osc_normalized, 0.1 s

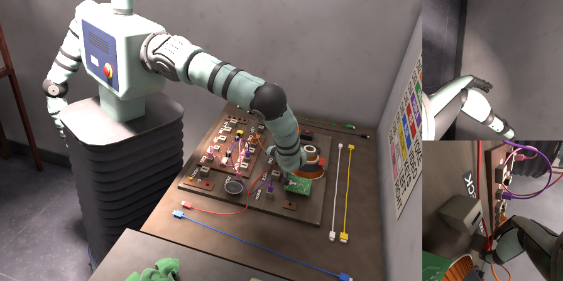R 364 -419 851, 78 14 -61, -17 99 1, 13, tips 12 19 105, 13 52 106, 5 37 62. L 52 303 710, 94 1 35, -27 -61 74, 81, tips 13 10 103, 18 -89 104, 3 -90 105. Base. Camera -516 -1016 1613, 55 61 -56, 76 -65 4

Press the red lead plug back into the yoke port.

[0.000, 0.000, 0.000, 0.000, 0.000, 0.000, 1.00, 0.004, 0.041, -0.006, 0.006, -0.012, -0.010, 0.000, 0.000, 0.000, 0.000, 0.000, 0.000, 0.000, 0.000, 0.000, -1.00, 0.000, 0.000, 0.000, 0.000, 0.000, 0.000, 0.000, 0.000, 0.000, 0.000, 0.000, 0.000]
